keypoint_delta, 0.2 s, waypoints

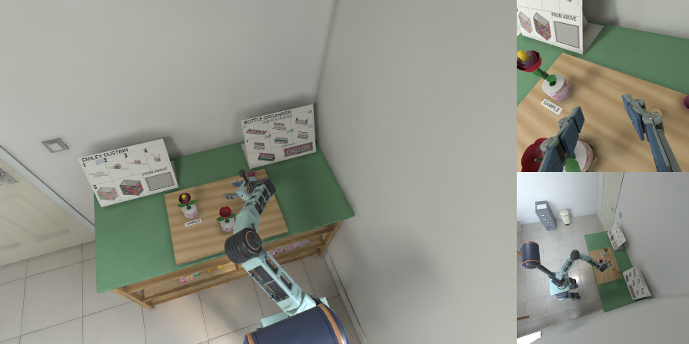R -125 1311 717, -58 74 36, 53 1 85, 64. Camera 1522, 0 85 53, 100 0 0

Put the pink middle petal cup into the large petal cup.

R513524531504500528523499514
